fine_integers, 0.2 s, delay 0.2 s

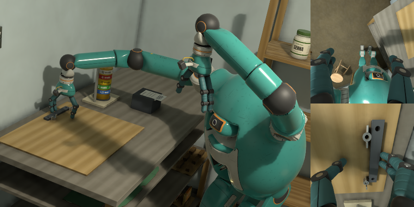R 515 -608 829, 0 -3 -100, 56 -83 2, 79, tips 0 -47 146, 12 50 146, -12 49 146. L 423 121 1205, 0 0 -100, 0 -100 0, 126, tips 0 75 145, 12 -74 147, -12 -74 147. Base. Camera 1378 1222 1774, -55 -74 -39, -83 53 15
51528,-60837,82894,29813,9125,-191,7906,0,-4676,14557,1152,5002,14642,-1151,4876,14647,42309,12061,120464,31400,9,18,12610,0,7514,14544,1151,-7404,14656,-1151,-7404,14655,0,0,0

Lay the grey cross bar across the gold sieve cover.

52064,-61713,82833,29841,9126,-203,6673,0,-4176,14566,1152,4328,14638,-1151,4115,14642,42328,12051,120457,31401,9,22,12610,0,7514,14544,1152,-7404,14655,-1152,-7404,14655,-3,-1,0
